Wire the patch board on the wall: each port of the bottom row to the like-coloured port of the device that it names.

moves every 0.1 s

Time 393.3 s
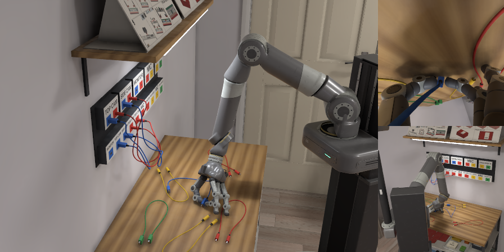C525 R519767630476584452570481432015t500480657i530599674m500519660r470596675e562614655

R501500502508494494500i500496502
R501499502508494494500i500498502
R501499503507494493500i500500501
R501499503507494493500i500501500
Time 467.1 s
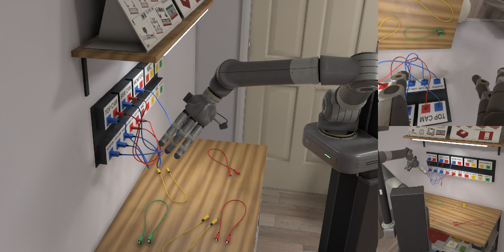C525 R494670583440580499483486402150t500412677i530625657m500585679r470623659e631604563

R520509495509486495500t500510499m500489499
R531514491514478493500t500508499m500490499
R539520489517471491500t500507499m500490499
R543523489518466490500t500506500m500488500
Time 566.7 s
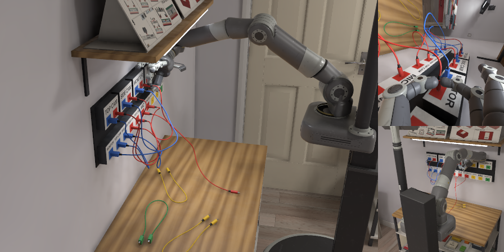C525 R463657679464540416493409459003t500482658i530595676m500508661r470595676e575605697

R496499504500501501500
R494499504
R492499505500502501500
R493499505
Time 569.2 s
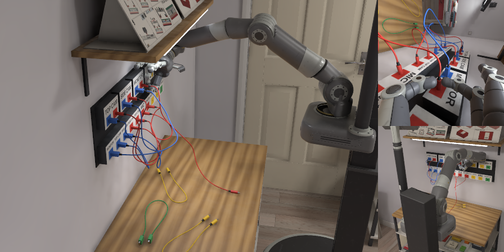C525 R462657679462540417494409459010t500478658i530595676m500511661r470595676e575604697

Rt500493500i500517491m500513499r500516492
Rt500497500i500521488m500510499r500521488
Ri500519487r500519488
Rt500501500m500501500r500514489
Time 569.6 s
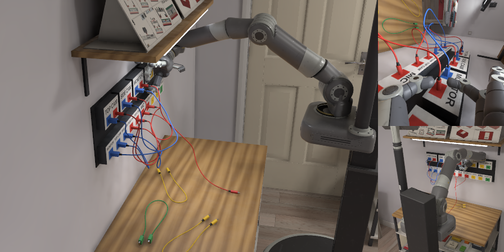C525 R462657679462540417494409459025t500474657i530617664m500523660r470618663e575604697

Rr500509493
Ri500504497r500504496
Rr500505496
hold
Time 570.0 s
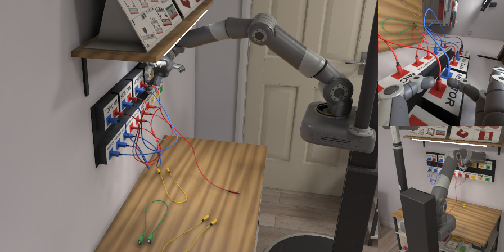C525 R462657679462540417494409459025t500475658i530619662m500523660r470622659e575604697

R501499501i500505496
R501499503i500505496
R503497507i500505496
R506494513
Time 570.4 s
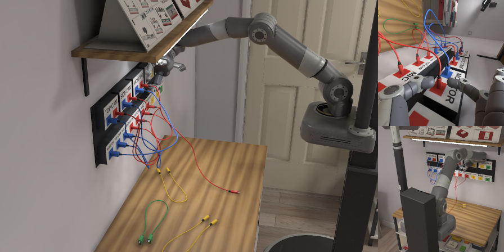C525 R463657681462540417493409459025t500475658i530623658m500523660r470625657e576604697

R510492516
R515492516
R525495511
R538499505e520476492
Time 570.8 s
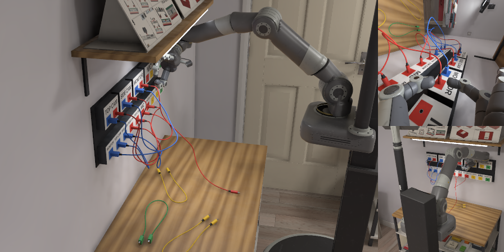C525 R472654687461540417494409459025t500475658i530624657m500523660r470625657e580599699

R547503501e525472488
R552507499e527472489
R555511499501498500500
R558515497502497500500
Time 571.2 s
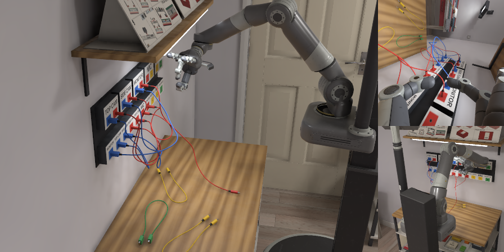C525 R495658687461540417495409459025t500475658i530625657m500523660r470625657e592586694

R561517492506494502500
R564518485510491504500
R563518480513487507500
R562519476516483509500e536481482
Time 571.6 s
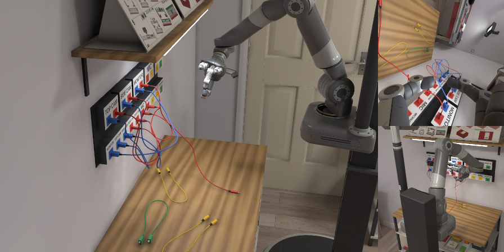C525 R523666680469549419510417446024t500475658i530625657m500523660r470625657e607576689

R558520475519479510500e537483483
R554521474519477511500e537485489
R550523476519475511500
R546525479518474512500
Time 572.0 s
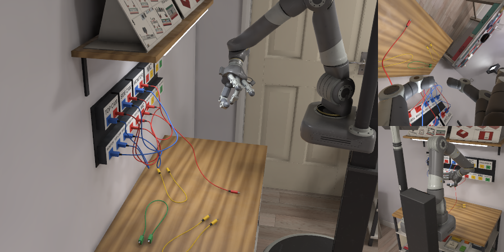C525 R544674670483564426539435435024t500475658i530625657m500523660r470625657e624569684

R540527481517473512500
R535528482517471512500
R530529483516470512500
R526531485515469511500
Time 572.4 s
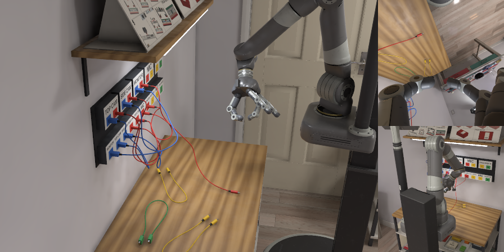C525 R561689662500581441580465451024t500475658i530625657m500523660r470625657e632567684

R521533488514468511500
R515534489513466511500
R511535490513465511500
R506537492512464511500
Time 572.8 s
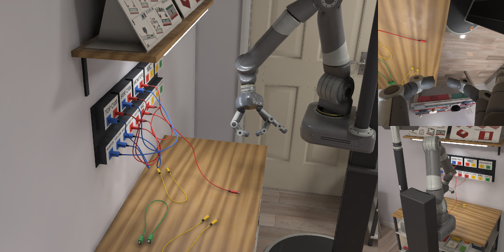C525 R568705658510592461599487495024t500475658i530625657m500523660r470625657e628568678

R501538493511463510500e476512469
R495540495511462509500
R489541496510461509500
R484542498509460508500
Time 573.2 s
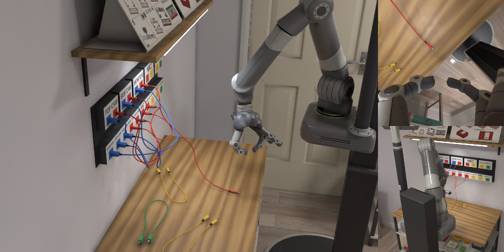C525 R565723656514598484586496551024t500475658i530625657m500523660r470625657e616575664

R480544499508460507500
R476545499508462506500
R475543501506468505500
R478540502504476504500
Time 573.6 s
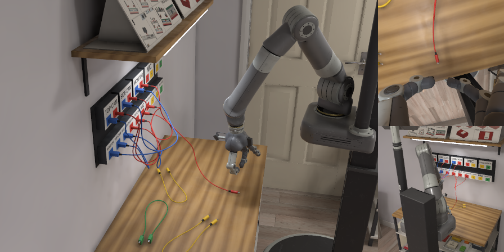C525 R555742656512599501547494588024t500475658i530625657m500523660r470625657e601588651

R483535502503485503500
R488530501502492502500
R492522501
R496512502
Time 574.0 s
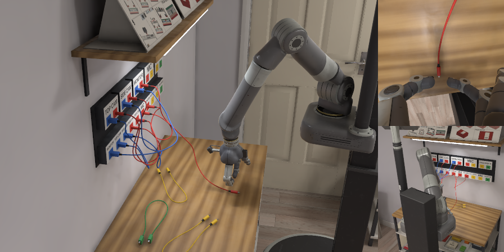C525 R550754657510599505537492592024t500475658i530625657m500523660r470625657e592599647

R498505501
R500501500
hold
hold
hold
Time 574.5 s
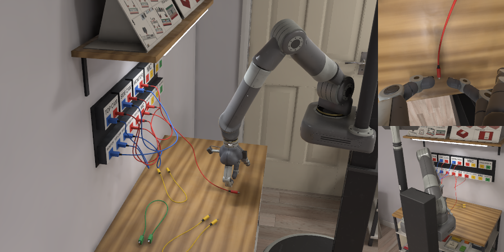C525 R550755657509599504538493592024t500475658i530625657m500523660r470625657e591599647

R500502500500499500500
R500504500499498500500
R500509499499497499500
R499515499499496498500
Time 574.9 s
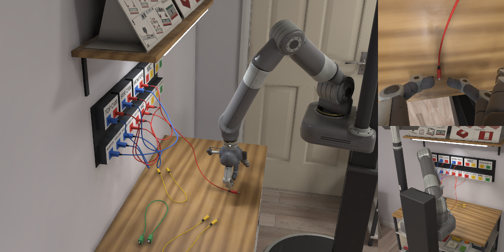C525 R550756657509599504536493593024t500475658i530625657m500523660r470625657e589601647

R499518499499495498500
R500518499499496498500
R500517499499498499500
R500515500
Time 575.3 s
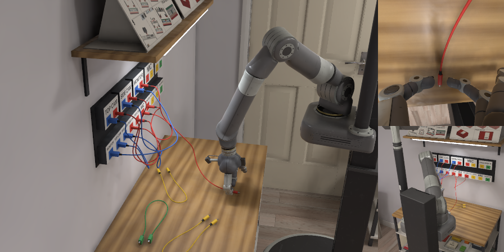C525 R550765656512599503529493595024t500475658i530625657m500523660r470625657e584607648

R500512500
R500510500
R500506500
R500504501
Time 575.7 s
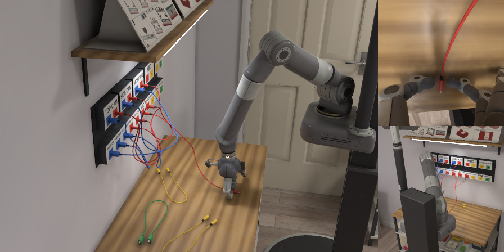C525 R550769656512599503529494595024t500476656i530625657m500523660r470625657e581610648

Rt500500502
hold
Rt500499503
hold
R501504502501500499500
Rt500498504
Rt500502503m500496501
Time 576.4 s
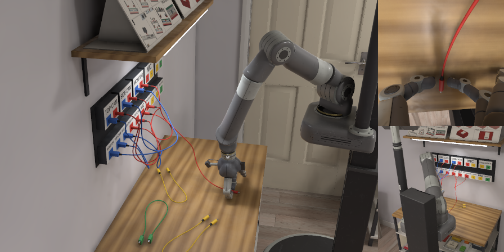C525 R550769656512599502529494596023t500476656i530625657m500523660r470625657e581610648

R502504503t500503502m500495500
R502504504m500495500
Rt500503501m500495500
Rm500495500
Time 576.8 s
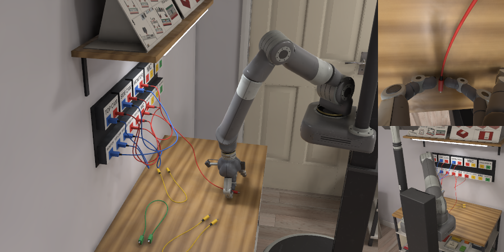C525 R550769656512599502529494596014t500479657i530625657m500517660r470625657e581610648

Rt500502501m500495500
R502504502t500502501m500495500
Rt500503501m500495500
Rm500495500
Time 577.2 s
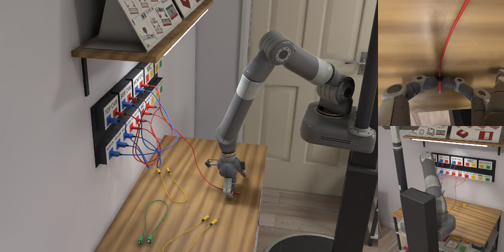C525 R550769656512599502529494595007t500481656i530625657m500512660r470625657e581610648

R502503502t500501500i500499500m500496498r500499501
R502502502t500508496i500496504m500485490r500496504
R502499501t500510495i500493506m500483489r500493506
R502494501t500508497i500492506m500486493r500493506
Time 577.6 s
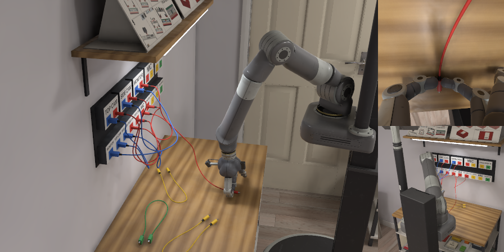C525 R550769657512599503529494595004t500482656i530622660m500510659r470621660e581610648

R501485500i500492506m500489495r500495504
R500478500t500507497i500494505
R500476500i500495504
R500478501t500508497m500487493
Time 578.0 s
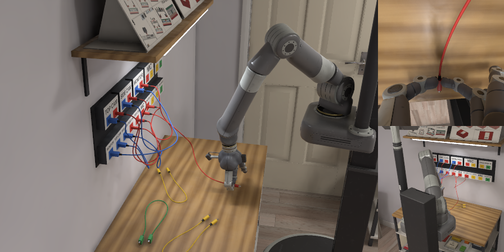C525 R550760657512599503529494595004t500482657i530614666m500510660r470614666e586604648

R500485500i500501499
R500492500i500501499
R500497500t500508496i500500499
hold
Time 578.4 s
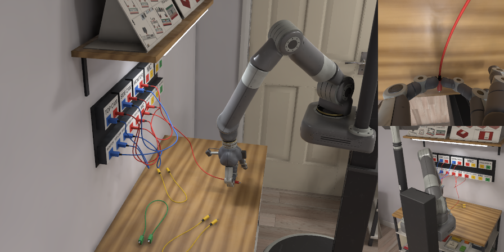C525 R550756657513599503529493595004t500483657i530611667m500510660r470613666e589600648

Ri500498501
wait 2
R499501499
R497503496
R494508490
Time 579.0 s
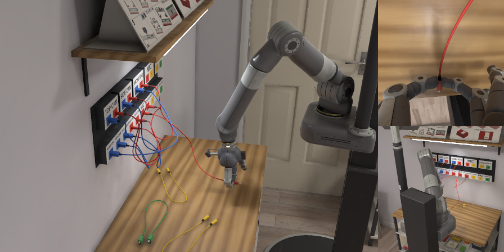C525 R549757656513599503529493595004t500483657i530610668m500510660r470613666e588601648

R491512486
R491515485
R493516487
R496516492
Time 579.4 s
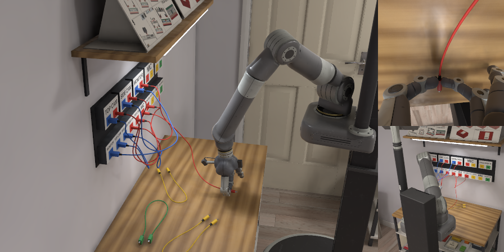C525 R546764650513599503529493595004t500483657i530610668m500510660r470613666e585608644

R498515496
R499514500
R500511501
R500507500
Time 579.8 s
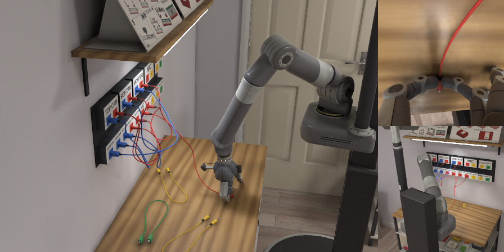C525 R546768649513599504529493595004t500483657i530611667m500510660r470613666e583612643

R500505500t500506497m500491495
R500505500t500503499i500501500m500494498r500504497
Ri500503498m500495498r500505496
Ri500503498r500506495
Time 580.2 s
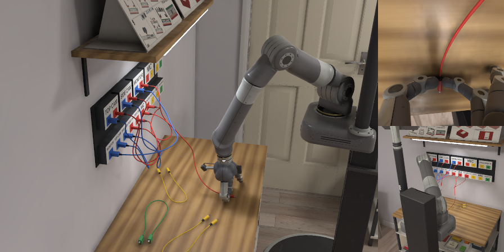C525 R545769649512599504529493595005t500483656i530614666m500511660r470616665e583613642

R500505500499500500500i500503498
hold
Rt500502500m500495499
Rt500501500i500499501m500498500r500501499
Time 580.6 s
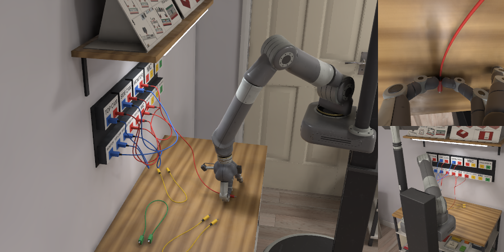C525 R545769649512599503529493596005t500483656i530617664m500511659r470616664e582613643

Rt500499500i500498501m500501500r500501500
Rt500497500m500502500
Rt500496501m500503501r500501499
Rt500495501m500504501
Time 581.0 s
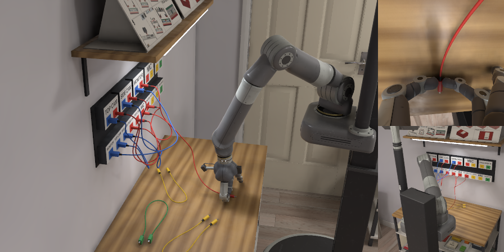C525 R545769649512599503529493595007t500482655i530616664m500513658r470616664e582613643

Rt500492503i500503498m500510502r500504497
Rt500490504i500507495m500511502r500506495
Rt500490504i500508493m500511502r500507494
R501503500t500489505m500509502
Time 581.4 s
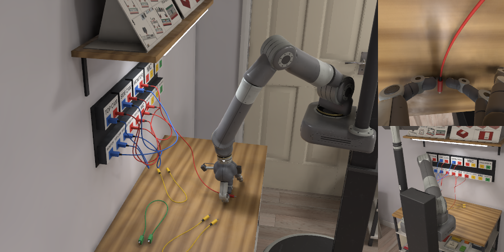C525 R545769649512599503529494595018t500479655i530622659m500520659r470620661e582613643

Rt500490506i500503498m500507503r500505496
Rt500490506
Rt500499504m500501501
Rt500505501i500496504m500494498r500499501
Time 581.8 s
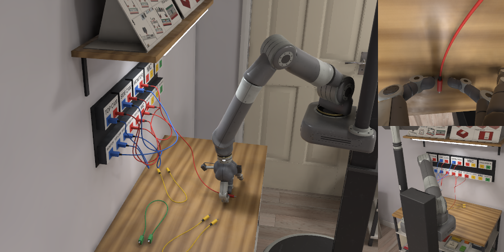C525 R545769649512599503529494595025t500476656i530625657m500524660r470624657e582612643

Rt500509498i500493506m500487494r500494505
Rt500512496i500493506m500480490r500493506
R502503501t500509497i500492506m500486493r500492506
R501500500t500494504i500504496m500508505r500505496
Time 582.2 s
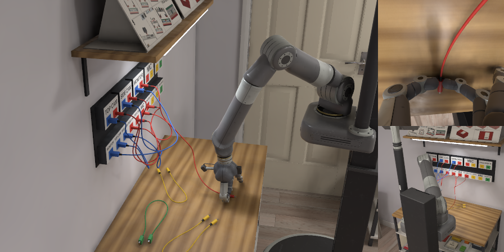C525 R545769649512599503529494595006t500483654i530618662m500513655r470617664e582613643

R502501499t500492505i500506495m500510506
Rt500490506i500507494m500511507
R501502499t500490506m500505503
Rt500491505m500503502
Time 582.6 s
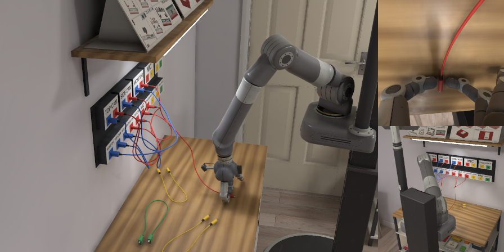C525 R546769649512599503529494595017t500480656i530625657m500520660r470623658e582612643

R500500500500500500500t500491505m500503502
hold
Rt500492505m500501501
Rm500499499
Rt500494504
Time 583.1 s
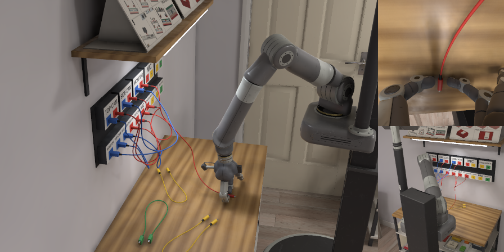C525 R546768649512599503529494595023t500475658i530625656m500522661r470623658e583612643

Rt500502502m500494499
Rt500504500
R500503499t500505500m500495500
Rm500495500
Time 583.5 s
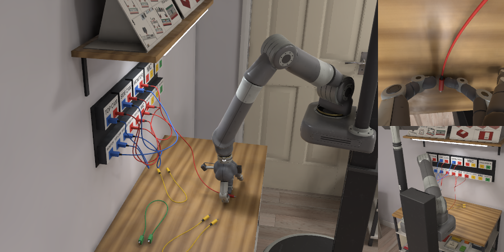C525 R545768648512599502529494596014t500479658i530625656m500517660r470623658e583612643

Rt500503500m500495500
Rt500503501m500495500
Rt500503501m500495500
Rt500503501m500495500
